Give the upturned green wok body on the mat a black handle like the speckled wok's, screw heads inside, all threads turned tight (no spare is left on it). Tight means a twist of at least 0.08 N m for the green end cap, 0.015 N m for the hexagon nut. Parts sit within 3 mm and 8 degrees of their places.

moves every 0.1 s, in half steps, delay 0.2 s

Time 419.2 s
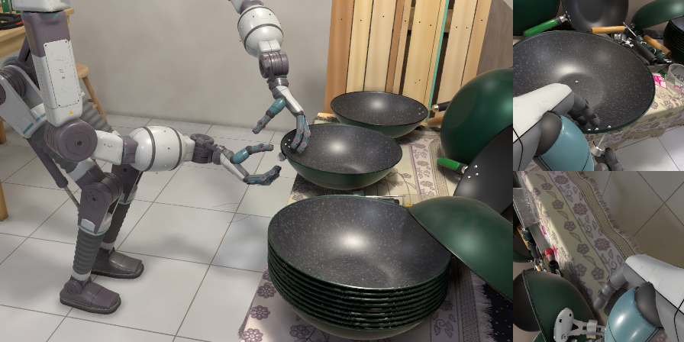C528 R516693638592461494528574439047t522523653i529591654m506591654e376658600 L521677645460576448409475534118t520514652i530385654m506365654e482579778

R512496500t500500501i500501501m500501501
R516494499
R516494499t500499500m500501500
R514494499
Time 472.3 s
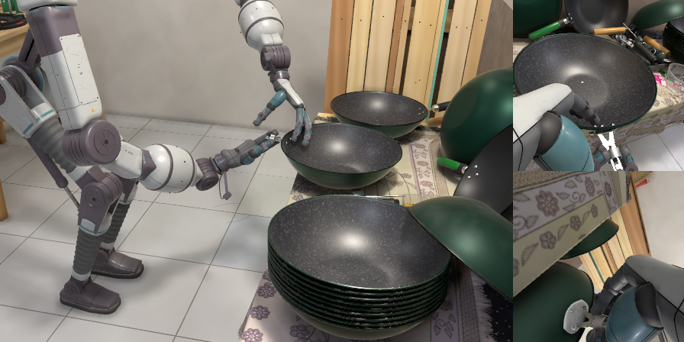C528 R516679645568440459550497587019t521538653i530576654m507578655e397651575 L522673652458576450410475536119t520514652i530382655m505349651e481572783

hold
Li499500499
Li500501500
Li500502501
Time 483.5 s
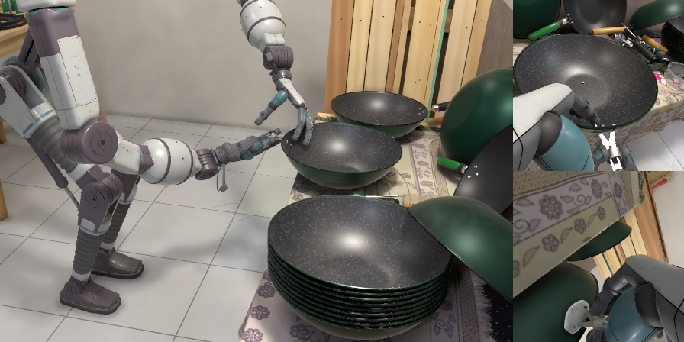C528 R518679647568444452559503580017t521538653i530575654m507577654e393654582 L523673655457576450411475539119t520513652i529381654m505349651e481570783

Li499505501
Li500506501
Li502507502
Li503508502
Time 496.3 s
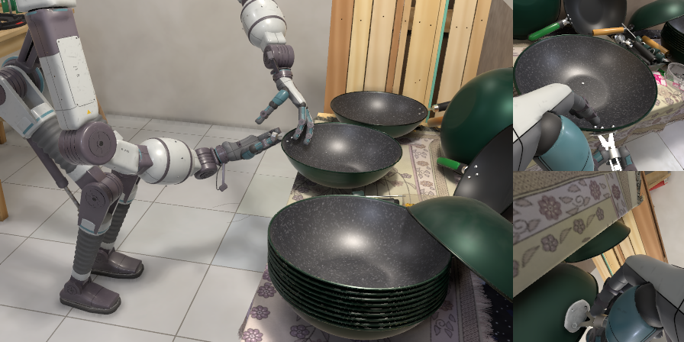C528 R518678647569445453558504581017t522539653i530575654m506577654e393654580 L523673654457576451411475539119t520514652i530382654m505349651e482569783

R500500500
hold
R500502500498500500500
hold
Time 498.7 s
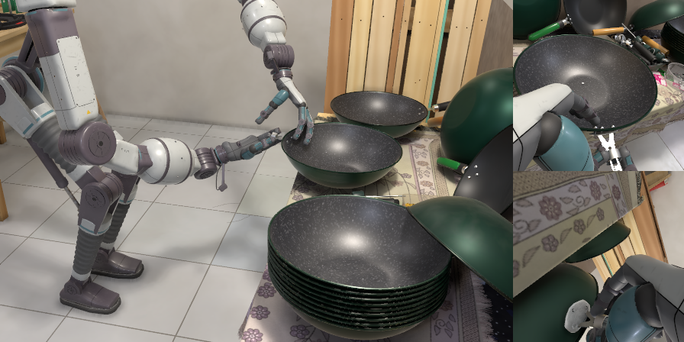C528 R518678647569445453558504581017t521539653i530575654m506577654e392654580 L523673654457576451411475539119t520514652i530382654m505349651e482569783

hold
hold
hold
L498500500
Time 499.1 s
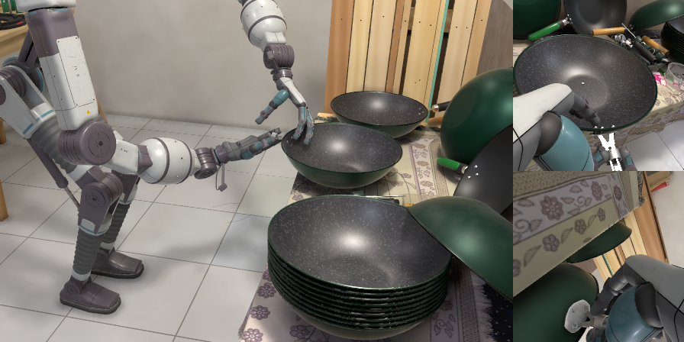C528 R518678647569445453559505581017t521539653i530575654m506577654e392654580 L523673654457576451411475539119t520514652i530382654m505349651e482569783

hold
L498502500
Li500500501
Li499501501
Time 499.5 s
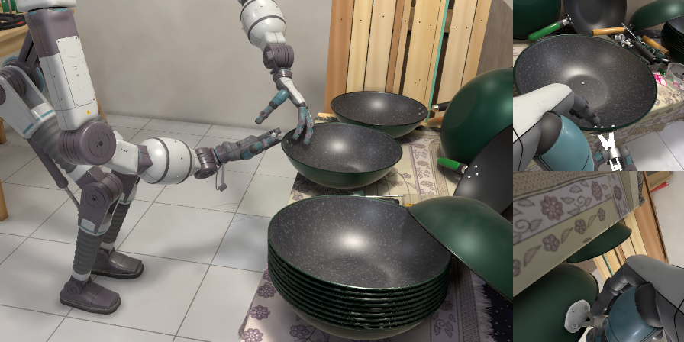C528 R518678647569445453559505581017t521539653i530575654m506577654e392654580 L523673654457576451411475539119t520514652i530382654m505349651e481569783

Li499502501
L498500500
hold
L498502502i500501500
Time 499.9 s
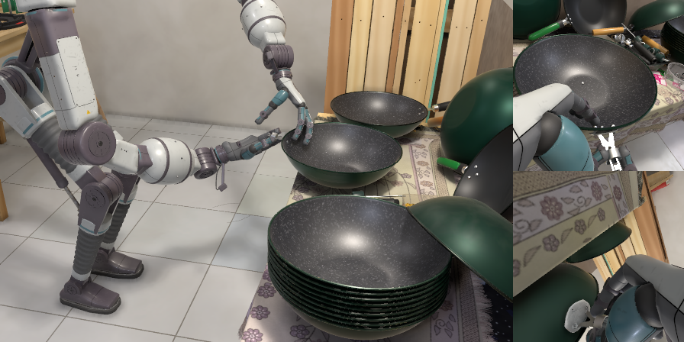C528 R518678647569445453559505581017t521539653i530575654m506577654e392654580 L523673654457576451411475539119t520514652i529382655m505349651e481570783

R502500500 Li500500499
Li501498499
hold
Li500501500
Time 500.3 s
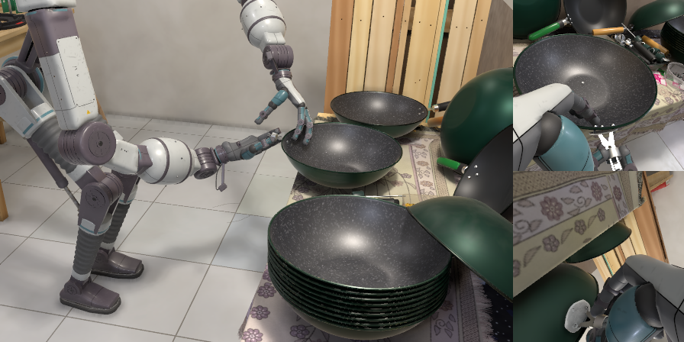C528 R518678647569445453559505581017t521539653i530575654m506577654e392654580 L523673655457576450411475539119t520513652i530380654m505349651e481570783

Li499503501
Li498505501
Li498506501
Li498507501
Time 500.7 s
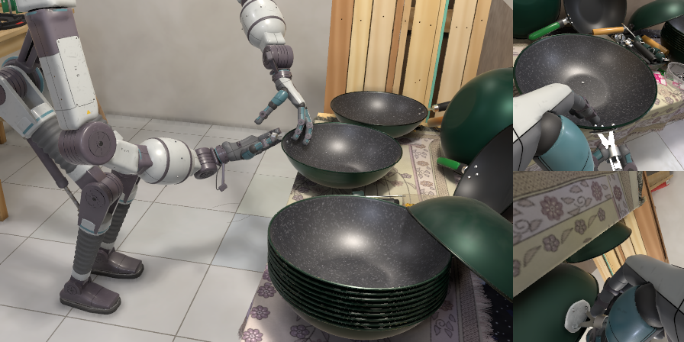C528 R518678647569445453559505581017t521539653i530575654m506577654e392654580 L523673655457576450411475539119t520514652i530381654m505349651e481570783

R502500500502502498500
R502498500 L498502500i500506501
R504498499500502500500 Li500505501
R504498499500504500500 Li501504501
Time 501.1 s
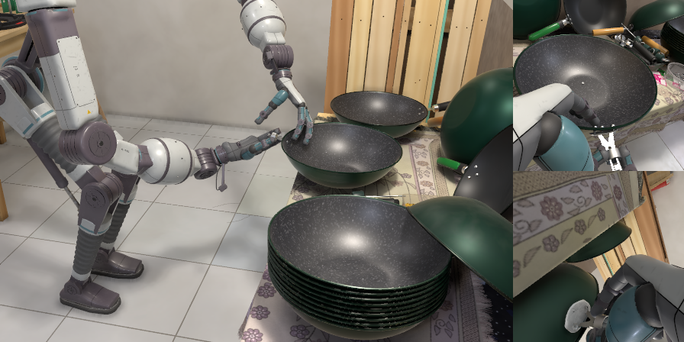C528 R518679648568445452559504581017t521539653i529575654m506577654e393654581 L523673654457576450411475539119t520514652i529383655m505349651e481570783

Li501503501
Li501502500
Li500501500
Li498499499
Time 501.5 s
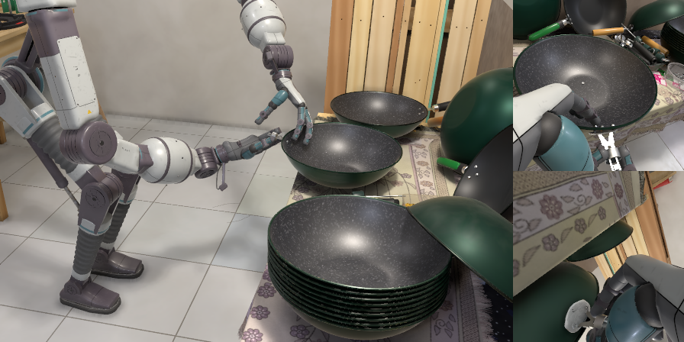C528 R518678648568445451560504580017t521539653i529575654m506577654e393654582 L523673655457576450411475539119t520513652i531382655m505349651e481570783

L498500500i497499499
Li496500499
Li497503500
Li498506501
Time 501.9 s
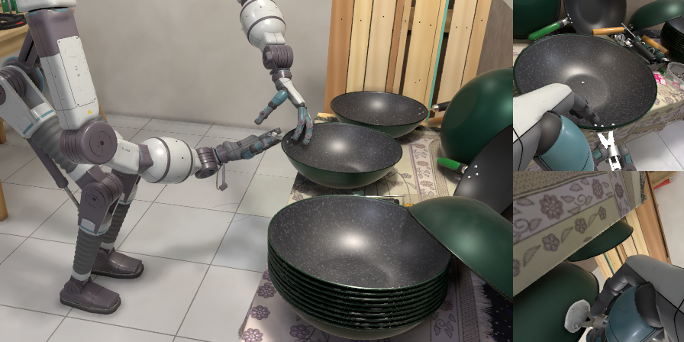C528 R518678648568445451560504580017t521539653i529575654m506577654e393654582 L523673655457576450411475539119t520514652i529380654m505349651e481570783

Li500506502
L500500502i502505502
R502500498 Li503505502
L498502502i504507501
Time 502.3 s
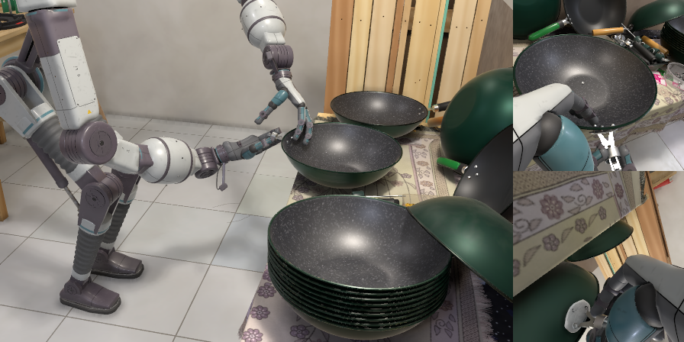C528 R518678648568445451560504580017t521539653i529575654m506577654e393654582 L523673655457576450411475539119t520514652i529381655m505349651e481569784

hold
Li501504500
L498500502i497503500
R502498498 Li496502500
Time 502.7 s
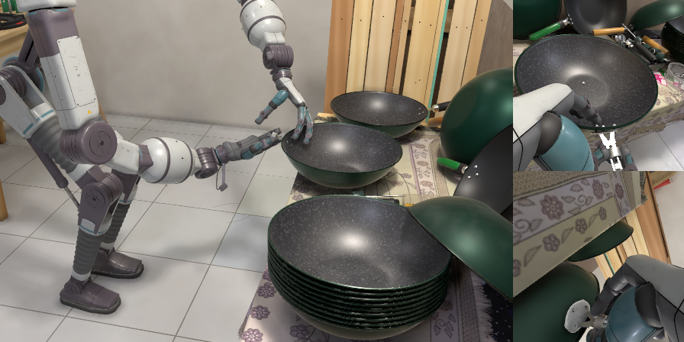C528 R518679647568445451560504580017t521539653i529575654m506577654e393654582 L523673655457576450411475538119t520514652i533383655m505349651e481569784

Li496503500
Li496503500
Li496504500
Li496505501
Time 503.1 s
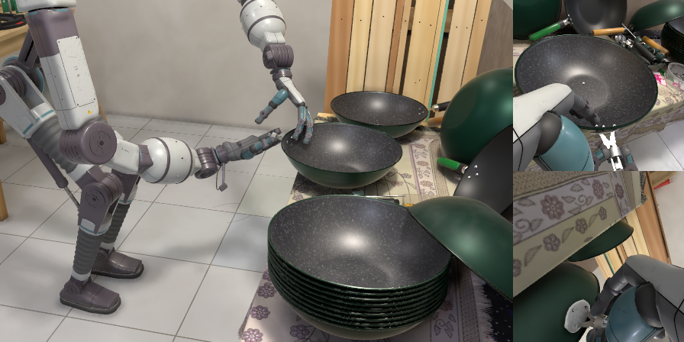C528 R518679647568445451560504580017t521539653i529575654m506577654e392654582 L523673655457576450411475539119t520513652i530381654m505349651e481569784

Li498506501
Li500507501
Li503508501
R502498498 Li504508501
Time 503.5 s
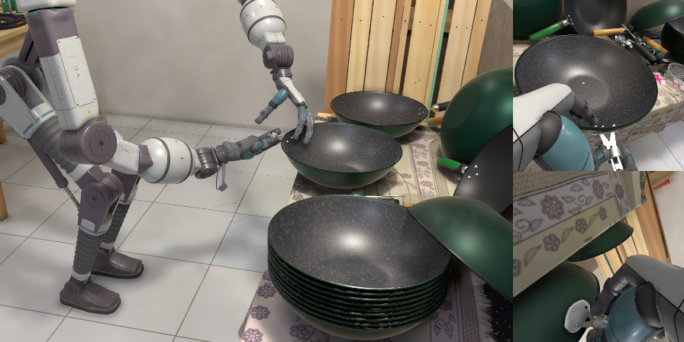C528 R518679647568445451560504580017t521539653i529575654m506577654e392654582 L523673655457576450411475539119t520514652i528382654m505349651e481569784

R502498498 Li504507501
Li502505501
Li499504501
R502496498500500500500 Li496502501
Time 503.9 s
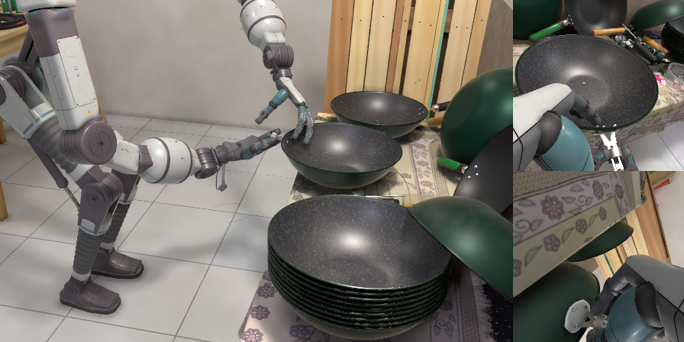C528 R518679647568445451560504580017t521539653i529575654m506577654e392654582 L523673655457576450411475538119t520514652i533384655m505349651e481569784

R502496498500498500500 Li496501501
R501498496500496500500 Li496501500
Li496502500
R501498496498498500500 Li496499499
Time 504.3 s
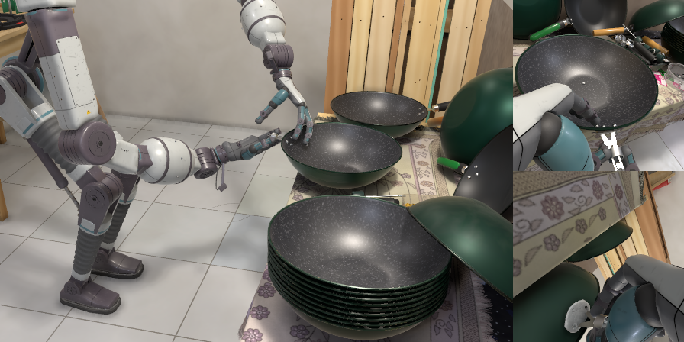C528 R518678647569445453559504581017t521539653i529575654m506577654e392654580 L523673655457576450411475538119t520513652i530381655m505349651e481569784

R502498498498498500500 Li498499499
R501500496498496500500 Li501498499
Li504501500
R501500496498498500500 Li504504501
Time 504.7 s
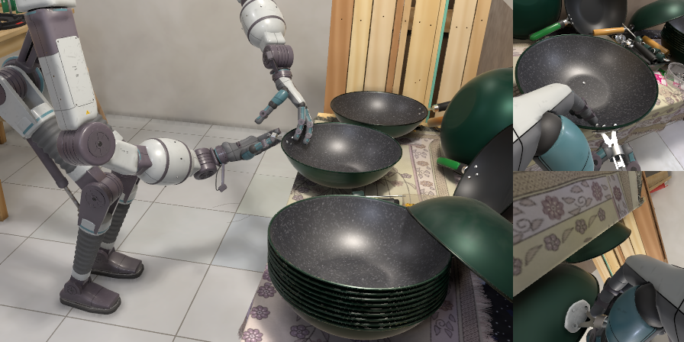C528 R518678646570445455557506582017t521539653i529575654m506577654e392653578 L523673655457576450411475538119t520514652i528378654m505349651e481569784

R500500498498496500500 Li504508502
R500500498 Li503509502
R500498498500498500500 Li501509501
R502498498498496500500 Li498508501
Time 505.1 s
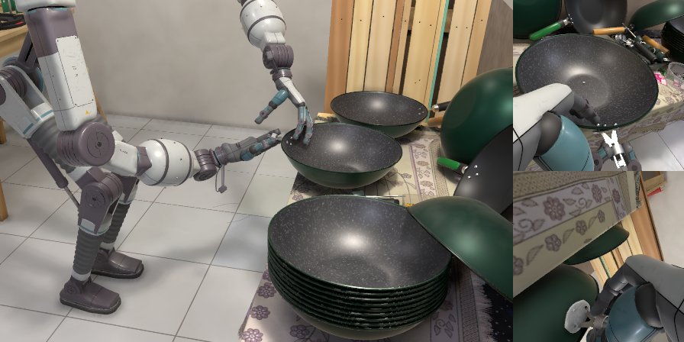C528 R518678646572445457555507583017t521539653i529575654m506577654e392653576 L523673655457576450411475538119t520514652i533382655m505349651e481569784

R501498496 Li496507500
Li496504501
Li496503500
Li496501500
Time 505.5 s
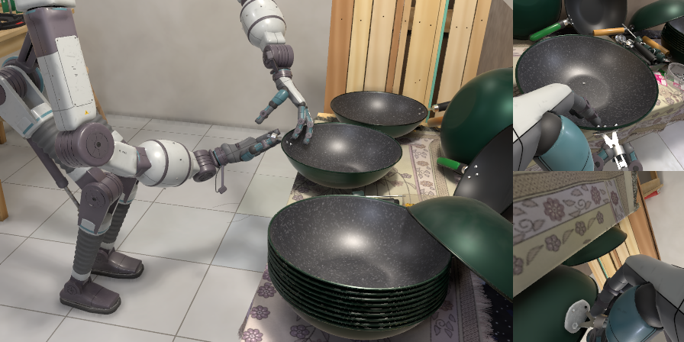C528 R517678646573445459553508584017t521539653i529575654m506577654e392652574 L523673655457576450411475538119t520513652i530384655m505349651e481569784

Li497500500
L498502500i498499500
R502500500 L502500498i501500500
R502500500500502498500 L507498495500502500500i503501500
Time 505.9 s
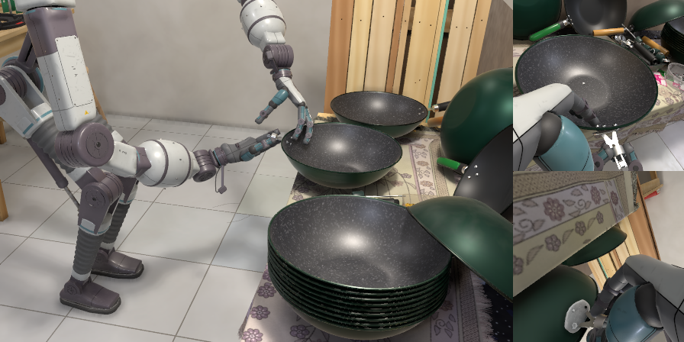C528 R518678646573445459553508584017t521539653i529575654m506577654e393652574 L523673655457576450411475539119t520513652i527381654m505349651e481569784

R502500502501502496500 L515498491505512493500i504503500
R500500502502502498500 L518502490508524488500i504502500
R498502502500502498500 L520504488509530486500i501500500
R498502502500502498500 L520504488509530484500i499499500e528488468
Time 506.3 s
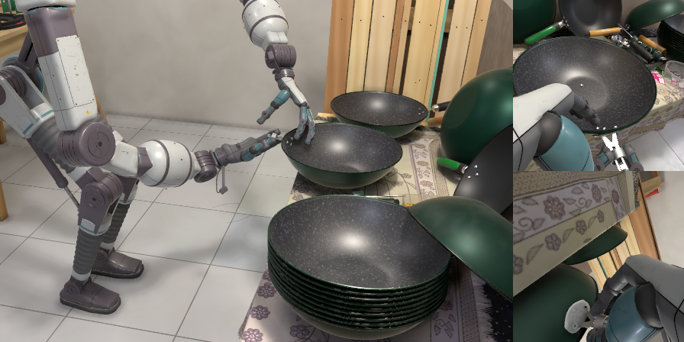C528 R518678646571444458554506584017t521539653i529575654m506577654e393652575 L525673654457579456414478546119t520514652i531384655m505349651e484568781

L520502488509530484500e526490468
L518504490509530484500i499499500e523496471
L518504488509530484500
L518504488509530484500
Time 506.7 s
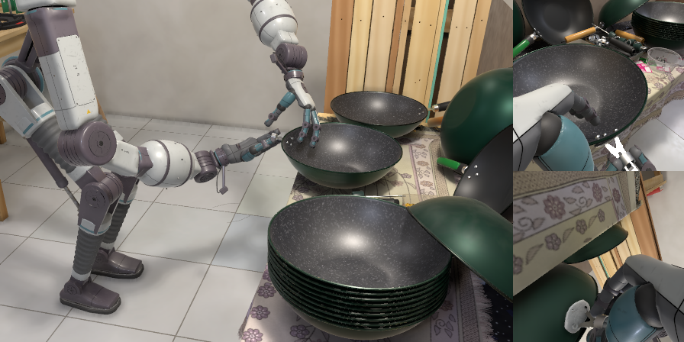C528 R518679646570443458555506583017t521539653i529575654m506577654e393653576 L530674652458586472424484563119t520514652i530382654m505349651e490566774

L518504488509530484500
L516506491509528486500
L509504494506516491500
L504500497
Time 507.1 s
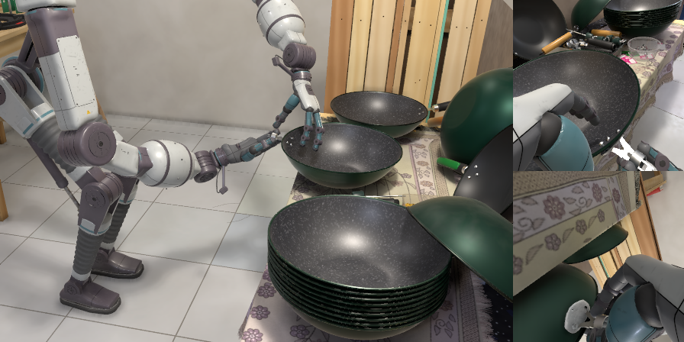C528 R518679646570443458555506583017t521539653i529575654m506577654e393653576 L534676650464593488440487579119t520514652i530382654m505349651e493567768

L500498500500500500500
hold
hold
hold
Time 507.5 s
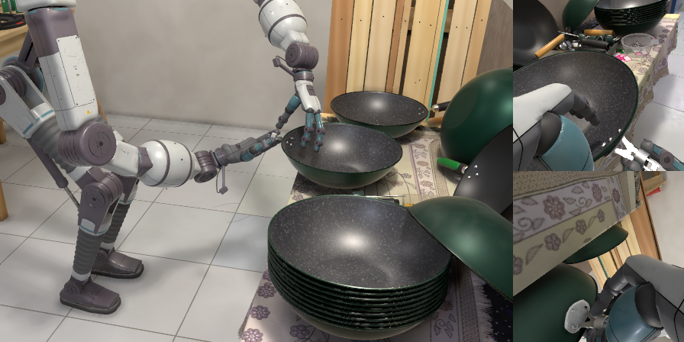C528 R518678646570443458555506583017t521539653i529575654m506577654e393653576 L534675650465593488440487579119t520514652i530382654m505349651e494567767

hold
Lt501492502i500504500m500525504
Rt501516495i500494498 Lt501489501i500508500m500528503
Lt501486501i500510500m500527502
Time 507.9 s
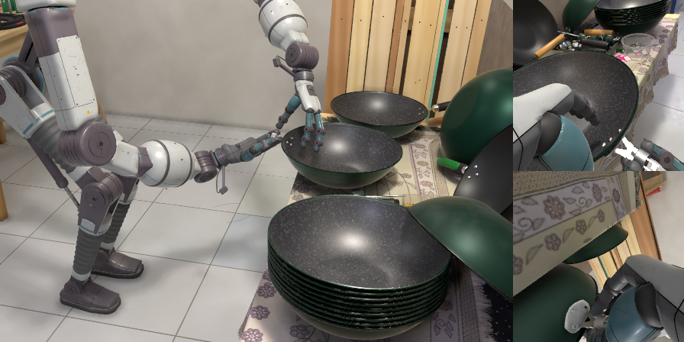C528 R518678646570443458555506583017t521539653i529575654m506577654e393653576 L534675650465593488440487579119t520512652i530383654m505353652e494567767

Lt501488500i500511500m500513500
Lt500489500i500511500m500510500
Lt500489500i500511500m500510500
Lt500489500i500511500m500511500
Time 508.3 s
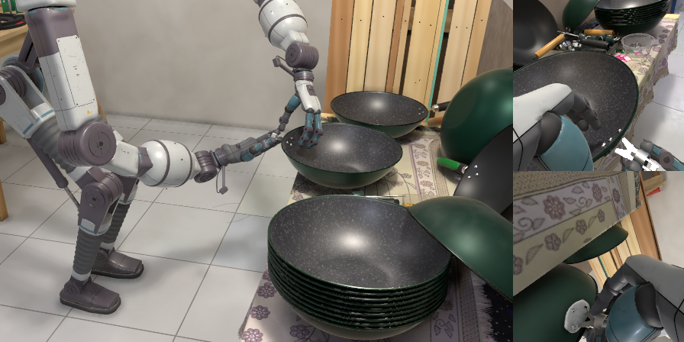C528 R518678646570443458555506583017t521539653i530575654m506578654e393653576 L534675650465593488440487579087t522496653i530396654m505382654e494567767

Lt500490500i500511500m500511500
Lt500490500i500511500m500511500
Lt500490500i500505500m500511500
Lt500491500i500505500m500511500
